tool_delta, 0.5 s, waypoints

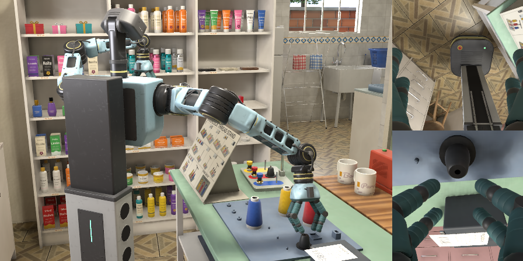R 333 589 1162, 5 94 -34, 99 0 14, 35, tips 19 -26 131, 19 26 131, -19 26 131, -19 -26 131. L -248 278 1974, 0 100 0, 92 0 -40, 112, tips 19 66 131, 19 -66 131, -19 -66 131, -19 66 131. Base. Camera 672, 0 24 97, 100 1 0

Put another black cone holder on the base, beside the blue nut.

R511500529500500500500t500501500i500500500m500500500r500501500 L500500500500500500500 B500500500
